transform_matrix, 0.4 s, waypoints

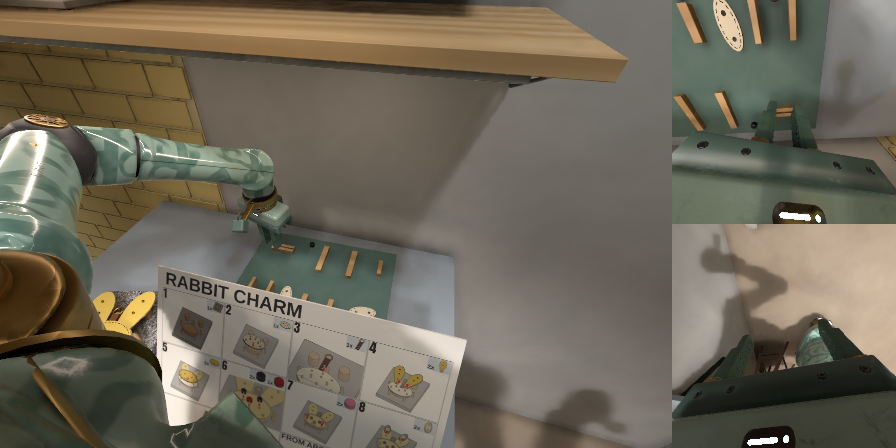R 334 -397 83, 21 1 -98, -83 -52 -18, 91. L 426 514 83, 8 3 -100, -13 99 2, 21. Base. Head 40 41. Camera 116 54 604, 57 48 -66, 64 -77 0
right matrix: 0.512 -0.834 0.207 0.334 -0.853 -0.521 0.008 -0.397 0.102 -0.180 -0.978 0.083; gripper: 0.091
left matrix: -0.988 -0.134 0.076 0.426 -0.132 0.991 0.035 0.514 -0.080 0.024 -0.996 0.083; gripper: 0.021
base: 0.000 0.000 0.000
head: 0.699 0.721

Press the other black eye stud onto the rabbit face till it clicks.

right matrix: 0.512 -0.834 0.207 0.334 -0.853 -0.521 0.008 -0.398 0.101 -0.181 -0.978 0.083
left matrix: -0.903 -0.417 0.103 0.523 -0.414 0.909 0.045 0.480 -0.112 -0.002 -0.994 0.054
head: 0.696 0.721
